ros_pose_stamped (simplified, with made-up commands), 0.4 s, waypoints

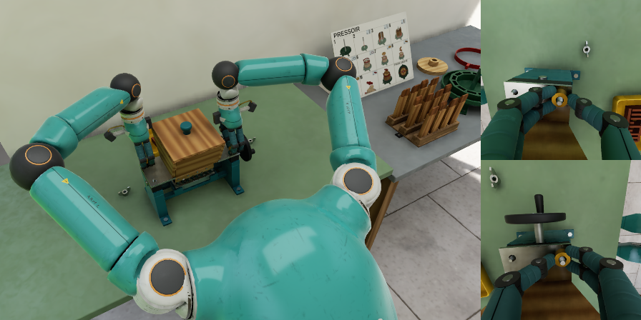R 456 -108 163, -7 -1 -100, -100 0 7, 12, tips 0 -15 145, 12 14 147, -12 14 146. L 530 134 162, -7 1 -100, 100 -1 -7, 13, tips 0 17 145, 12 -14 146, -12 -14 146. Base. Camera -283 274 921, 62 -35 -70, -49 -87 -1
right_pose: {position: {x: 0.4562, y: -0.1079, z: 0.1625}, orientation: {x: 0.707, y: -0.706, z: -0.023, w: 0.027}}
right_gripper: {position: 0.0124}
right_thumb: {thumb_x: 0.0000, thumb_y: -0.0153, thumb_z: 0.1454}
right_index: {index_x: 0.0115, index_y: 0.0143, index_z: 0.1471}
right_middle: {middle_x: -0.0115, middle_y: 0.0141, middle_z: 0.1461}
left_pose: {position: {x: 0.5300, y: 0.1337, z: 0.1620}, orientation: {x: -0.711, y: -0.702, z: 0.022, w: 0.026}}
left_gripper: {position: 0.0134}
left_thumb: {thumb_x: 0.0000, thumb_y: 0.0166, thumb_z: 0.1452}
left_index: {index_x: 0.0115, index_y: -0.0142, index_z: 0.1463}
left_middle: {middle_x: -0.0115, middle_y: -0.0136, middle_z: 0.1462}
base: {forward: 0.0000, left: 0.0000, turn_left: 0.000}

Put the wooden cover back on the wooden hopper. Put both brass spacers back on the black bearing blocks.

right_pose: {position: {x: 0.4561, y: -0.1079, z: 0.1665}, orientation: {x: 0.707, y: -0.706, z: -0.023, w: 0.027}}
right_gripper: {position: 0.0329}
right_thumb: {thumb_x: 0.0000, thumb_y: -0.0277, thumb_z: 0.1452}
right_index: {index_x: 0.0115, index_y: 0.0261, index_z: 0.1461}
right_middle: {middle_x: -0.0115, middle_y: 0.0256, middle_z: 0.1461}
left_pose: {position: {x: 0.5300, y: 0.1338, z: 0.1676}, orientation: {x: -0.711, y: -0.702, z: 0.022, w: 0.026}}
left_gripper: {position: 0.0321}
left_thumb: {thumb_x: 0.0000, thumb_y: 0.0261, thumb_z: 0.1452}
left_index: {index_x: 0.0115, index_y: -0.0251, index_z: 0.1463}
left_middle: {middle_x: -0.0115, middle_y: -0.0250, middle_z: 0.1462}
base: {forward: 0.0003, left: 0.0003, turn_left: 0.000}
